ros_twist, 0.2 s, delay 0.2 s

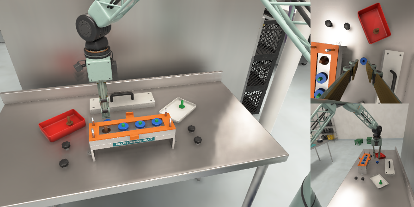R 693 -553 944, 0 0 -100, -1 -100 0, 34. Base. Camera 674 234 1505, -19 -80 -57, -97 23 1

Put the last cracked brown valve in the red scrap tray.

twist: {linear: {x: 0.003, y: 0.169, z: 0.147}, angular: {x: 0.00, y: 0.00, z: 0.00}}
gripper: {position: 0.030}
cmd_vel: {linear: {x: 0.000, y: 0.000}, angular: {z: 0.00}}
